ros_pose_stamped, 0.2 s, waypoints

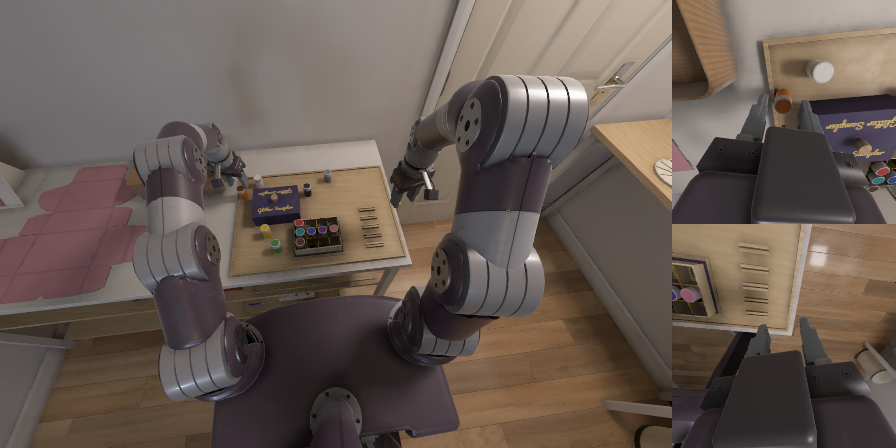R 404 -255 180, 1 1 -100, 28 -96 -1, 44. L 618 253 83, 14 -3 -99, -28 -96 -1, 44. Base. Camera 10 -9 746, 51 -7 -86, -13 -99 0
right_pose: {position: {x: 0.4036, y: -0.2550, z: 0.1803}, orientation: {x: -0.990, y: -0.139, z: -0.005, w: 0.003}}
right_gripper: {position: 0.0440}
left_pose: {position: {x: 0.6179, y: 0.2526, z: 0.0831}, orientation: {x: 0.988, y: -0.139, z: 0.070, w: 0.007}}
left_gripper: {position: 0.0440}
base: {forward: 0.0000, left: 0.0000, turn_left: 0.000}

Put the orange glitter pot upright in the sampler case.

right_pose: {position: {x: 0.4039, y: -0.2552, z: 0.1802}, orientation: {x: -0.990, y: -0.139, z: -0.005, w: 0.002}}
left_pose: {position: {x: 0.6180, y: 0.2522, z: 0.0795}, orientation: {x: 0.988, y: -0.139, z: 0.070, w: 0.007}}
base: {forward: 0.0001, left: 0.0000, turn_left: 0.000}
